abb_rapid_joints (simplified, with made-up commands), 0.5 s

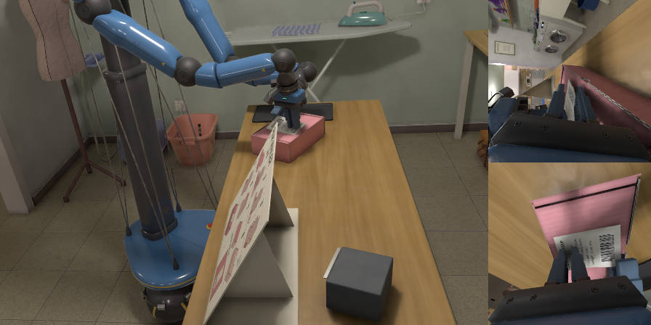R joints -24 47 55 5 -97 -64, 643 59 96, 3 12 -99, -100 1 -3, 12. L joints 9 21 77 66 -101 3, 558 85 100, -1 -91 -42, 1 42 -91, 22. Torso joints 706. Base. Camera 1444 -1147 749, -57 67 -48, 79 61 -10
T_ROB_R: MoveAbsJ [-24.1,47.0,54.7,5.5,-97.2,-64.5], v10, fine, tool0;
T_ROB_R: g_MoveTo 12.4;
T_ROB_L: MoveAbsJ [8.6,21.0,77.2,66.3,-101.5,3.5], v10, fine, tool0;
T_ROB_L: g_MoveTo 22.0;
Set_torso [706.1];
Set_base [0.0,0.0,0.0];

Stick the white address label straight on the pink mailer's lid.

T_ROB_R: MoveAbsJ [-24.1,47.1,50.3,5.5,-93.1,-64.9], v40, fine, tool0;
T_ROB_L: MoveAbsJ [8.8,19.5,80.1,65.4,-102.4,4.9], v40, fine, tool0;
